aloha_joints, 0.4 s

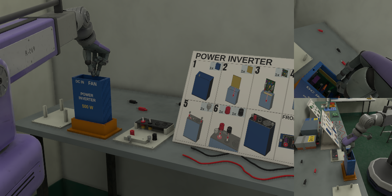R joints 1 93 133 -8 -57 17, 776 -17 206, 0 2 -100, 97 -25 0, 0, tips 15 43 120, 24 59 122, 7 57 122, -8 29 65, -17 31 57. Torso joints 628. Base. Camera -546 -453 535, 94 18 -29, 18 -98 -2
[0.015, 1.631, 0.133, -0.148, -1.001, 0.289, 0.00, 0.015, 0.043, 0.120, 0.024, 0.059, 0.122, 0.007, 0.057, 0.122, -0.008, 0.029, 0.065, -0.017, 0.031, 0.057, 0.628, 0.000, 0.000, 0.000]

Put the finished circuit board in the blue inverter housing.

[0.015, 1.631, 0.133, -0.147, -1.001, 0.288, 0.09, 0.015, 0.038, 0.121, 0.023, 0.060, 0.122, 0.007, 0.062, 0.122, -0.008, 0.029, 0.067, -0.017, 0.031, 0.060, 0.628, 0.000, 0.000, 0.000]
